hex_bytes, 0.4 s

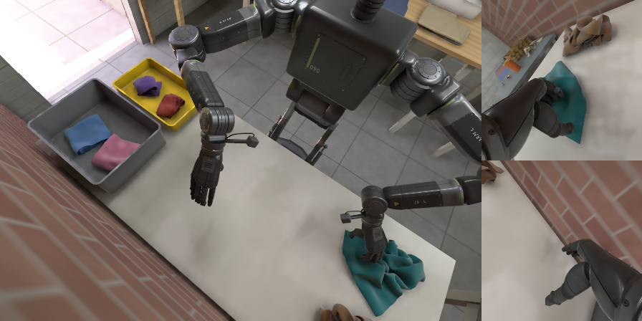R -36 689 236, 0 100 0, -24 0 -97, 96, tips 15 -12 123, 21 105 124, 4 106 125, -12 107 121, -28 104 102. L 484 858 75, 2 100 -8, -33 9 94, 60, tips 15 -10 124, 21 -84 126, 4 -84 126, -13 -85 122, -28 -88 109. Base. Camera 892, 6 90 42, 100 -7 0

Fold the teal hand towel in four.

80080080080080080000080080080080080080080080080080080080080080080080280B85B80080080043D7FF80F8018007F18008008008008008008007FA7EB7F2800800800
